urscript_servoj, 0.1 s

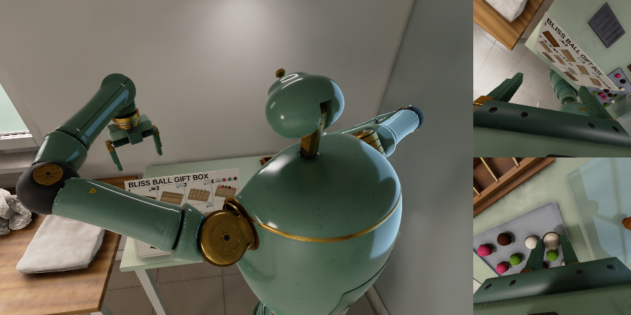R joints 53 90 -84 131 -136 76 67, 262 -389 86, 0 0 -100, -67 -74 0, 31. L joints 137 51 -112 101 160 -121 88, 425 277 433, 0 0 -100, 0 -100 0, 110. Torso joints 415. Base. Camera -248 383 891, 66 -44 -61, -58 -81 -3
servoj([0.9300, 1.5748, -1.4702, 2.2833, -2.3716, 1.3277, 1.1699]) # right
rq_move(183) # right
servoj([2.3966, 0.8838, -1.9539, 1.7548, 2.7853, -2.1090, 1.5364]) # left
rq_move(0) # left
set_torso([0.415])
set_base([0.000, 0.000, 0.0000])

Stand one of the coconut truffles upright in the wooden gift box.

servoj([0.9898, 1.5768, -1.3946, 2.2078, -2.2707, 1.4173, 1.0765]) # right
rq_move(190) # right
servoj([2.3957, 0.8824, -1.9537, 1.7533, 2.7851, -2.1087, 1.5361]) # left
set_base([0.000, 0.000, -0.0001])
